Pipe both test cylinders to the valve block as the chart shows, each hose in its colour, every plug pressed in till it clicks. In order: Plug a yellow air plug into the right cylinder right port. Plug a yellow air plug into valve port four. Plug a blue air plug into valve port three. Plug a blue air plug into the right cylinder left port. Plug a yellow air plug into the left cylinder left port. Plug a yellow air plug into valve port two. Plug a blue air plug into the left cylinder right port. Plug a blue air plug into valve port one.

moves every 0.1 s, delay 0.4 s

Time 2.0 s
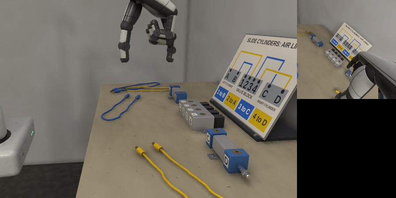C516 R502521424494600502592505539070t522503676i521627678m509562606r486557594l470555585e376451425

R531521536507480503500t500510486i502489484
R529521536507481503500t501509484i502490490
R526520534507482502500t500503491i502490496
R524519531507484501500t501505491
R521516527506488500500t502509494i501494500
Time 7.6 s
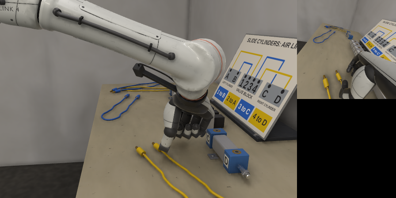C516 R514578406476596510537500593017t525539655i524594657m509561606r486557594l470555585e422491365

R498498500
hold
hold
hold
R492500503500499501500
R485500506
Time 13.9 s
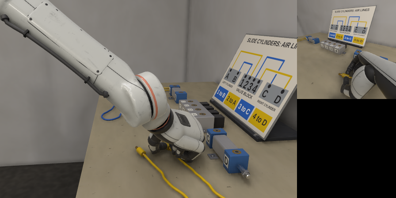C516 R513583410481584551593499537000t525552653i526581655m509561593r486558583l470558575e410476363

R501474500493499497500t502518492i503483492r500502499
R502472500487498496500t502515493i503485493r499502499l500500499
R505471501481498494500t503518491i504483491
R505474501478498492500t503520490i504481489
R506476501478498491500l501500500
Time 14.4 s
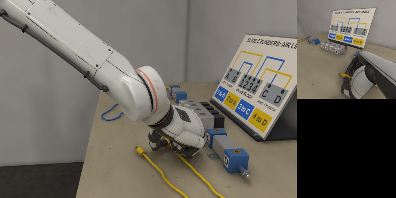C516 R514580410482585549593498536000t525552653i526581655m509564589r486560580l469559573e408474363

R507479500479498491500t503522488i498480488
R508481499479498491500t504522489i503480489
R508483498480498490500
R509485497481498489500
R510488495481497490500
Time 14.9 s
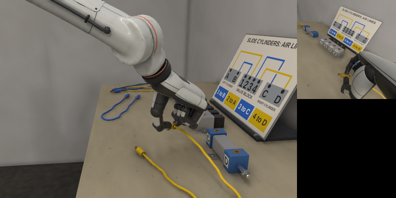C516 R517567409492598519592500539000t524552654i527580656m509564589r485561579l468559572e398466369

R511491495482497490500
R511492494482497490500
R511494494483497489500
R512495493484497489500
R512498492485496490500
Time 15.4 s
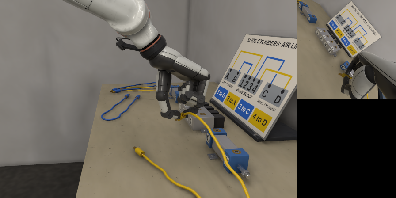C516 R523559405509598483590499543000t524552654i526581656m509564589r485561579l469560572e393464374

R512499491485496491500
R512500491485495491500
R512500492486495491500
R512502491487494491500
R512503489487494491500
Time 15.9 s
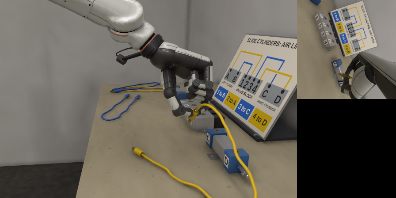C516 R531555400528586457587496549000t524552654i526581656m509564589r485561579l469560572e393464378

R512504488488494492500
R512504489488493492500
R512504489489493492500
R511504489490493493500
R511505489491493494500
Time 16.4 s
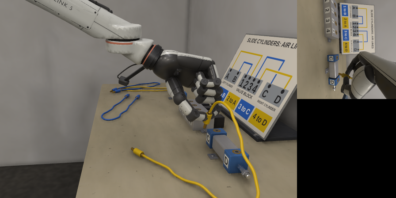C516 R539555394547565440581496559000t524552654i526581656m509564589r485561579l469560572e396467380

R511505489492493495500
R511505488494494496500
R511506488495496497500
R510505489497498498500
R508503491498499499500t504518491i503483491m500500499r500500499
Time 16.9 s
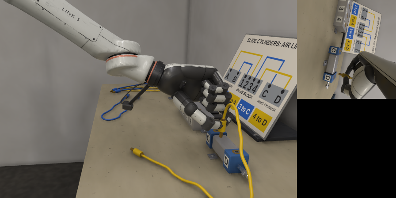C516 R547557388562547437572499569000t524552654i526581656m509564589r485561579l469560572e401470379

R505501493t504513494i503487494m500501498r500501498l500501499
R502501495t503510496i502491496
Rr500501499
Ri501490495m500499501l501499501
hold
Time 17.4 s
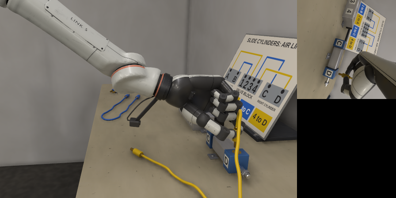C516 R553560383566541437568501573000t525552654i526581656m509564589r485561579l469560572e404472378

Rr500499501
hold
R500499499500500501500
R501500499501500505500
R502502500502500508500
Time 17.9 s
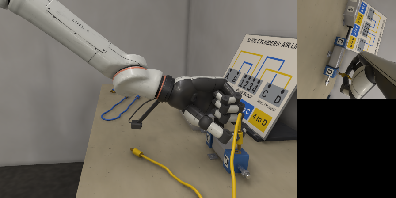C516 R553560382566540437568501573000t526552654i526581657m509564588r486562578l468560571e405473377

R501503501502500505500t501511495i502489495m500500501
R499504501t501514493i502487493
Rt501513494
R497500500t501510495i502490495
R496500500
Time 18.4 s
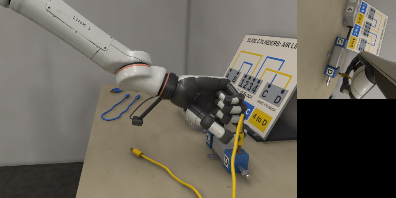C516 R554561382564545437568505573000t526552654i526581657m509564588r486561579l468559572e406473377

R495500500t501511495i502489494
R496500500t502513494i503487493
R497499500t501513494m500500499
R499500500
R501500499t501515492i502485491
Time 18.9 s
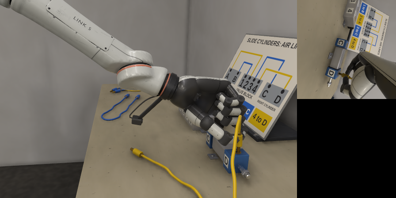C516 R553562383563546438568505573000t526552654i526581657m509564589r486561579l468559572e405473377

R501501498500500501500t502517491i503482490
Rt502517492i503483491
R499500499t501513494i501486493r500501499
Rt500514493i498483490
R498501499t502517492i501482489
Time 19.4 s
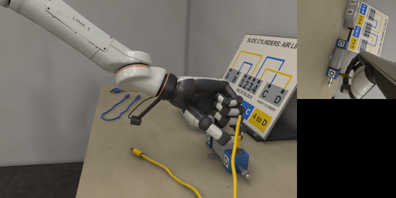C516 R553563383563546438568505573000t526552654i526581657m509564588r486561579l468559572e405473377

Rt502516492i503483490
Rt502512494i503487493m500501499l500501499
Rm500501500
Rt502514493i503485492l501500500
R499501499t502516492i503483490m500500501
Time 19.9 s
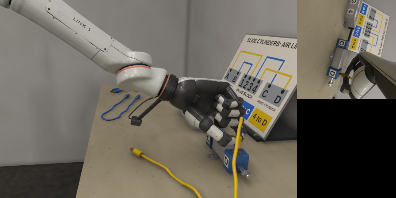C516 R553563383563547438568505573000t526552654i526581657m509564588r486562579l469559572e406473377

R499502499t502519491i503481489m500499501l501499501
R499504499t503521489i504479487r499500501
R498506499i503478486
R497509498
R498508498t504520489
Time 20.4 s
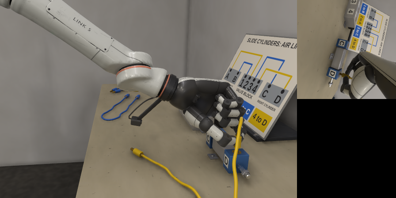C516 R553564383563547438568505573000t526552654i526581657m509565588r486562578l469560571e406473377

R498510498
R498512498
R498512498
hold
hold
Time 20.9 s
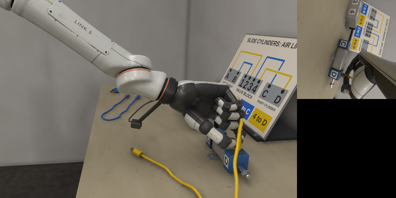C516 R553565383563547438568505573000t524553654i526581657m509564589r485562579l468559572e407474377

R498501499
R499495499500500500500t504516492i503484491
R499494499t501505498i501494498
Rt499500500i500501500
R499495500t499499500i500501500
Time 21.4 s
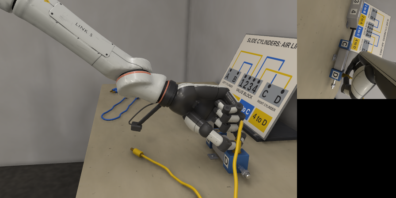C516 R553567383563547438568505573000t524553654i526581657m509564589r485562579l468559572e407475377

Rt499498499i500502499
Rt499498499i500502499
Rt499494500i499506499m500499503r500499502l500499502
Ri499505500m500499508r500500505
Rm500497510r500498506l501497507
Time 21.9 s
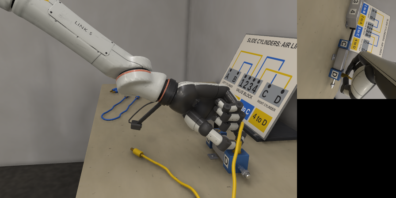C516 R553565383563547438568505573001t525551655i525583657m509564589r485562579l468559572e406474377

Rt500499500m500498510r500497509l501499504
Rm500500508r500497507l502498508
Rm500500503r500499503
Rm500501503r500500503l501499505
Rr500500503
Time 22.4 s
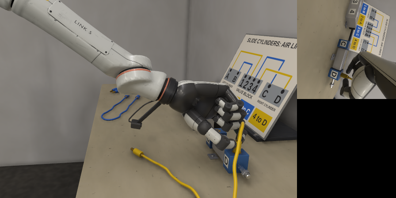C516 R553565383563547438568505573009t524545654i525589656m509562596r485561584l468558575e406474377

Rm499501502l500500502
R498498500r500499502
R493497506501500500500m500500501
R487495512502501501500m500500501
R483493513503503502500
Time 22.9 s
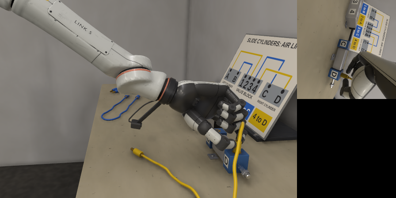C516 R553565383563547438568505573009t524545654i525589657m509562604r486558593l470555584e406474377

R483493512504505504500
R484493510505507505500
R484494509506507506500
R484493507507507507500
R485494505508507508500
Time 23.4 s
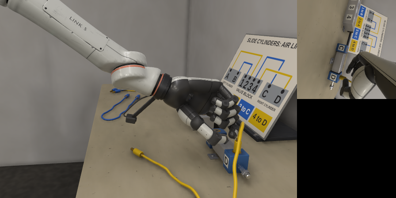C516 R548564387561549438569503572009t524545654i525589657m509562605r486557594l469555585e403471378

R485494504508507509500
R485494503508506509500
R485494502509506509500
R484494500510506510500
R484494499511505511500
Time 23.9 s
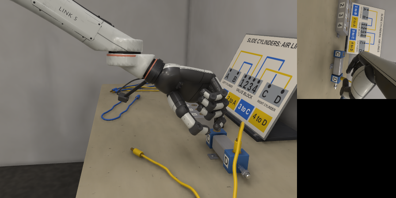C516 R539561392547563438577504563009t524545654i525589657m509562605r486557594l469555585e398468380

R484495498512504511500
R483496496513504512500
R483498495514504513500
R483500493515503514500
R482502492517502514500
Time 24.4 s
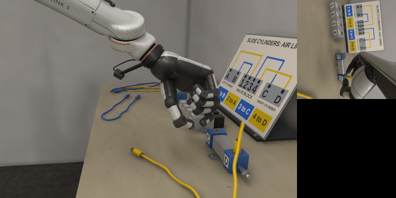C516 R529559394527581448583508555009t524545654i525589657m509562605r486557594l469555585e394465377

R482503491519501514500
R482505491521500515500
R482509491522499514500
R482512491523499514500
R482514492524499513500
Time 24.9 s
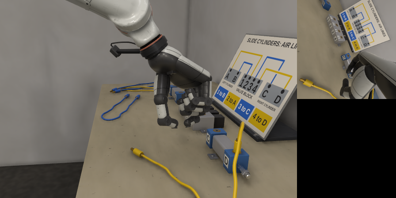C516 R518561392503596472583513555009t524545654i525589657m509562605r486557594l469555585e394464371

R484515494524498512500
R485516496522498511500
R487516497519499509500
R486516500516499507500
R486516503513499506500
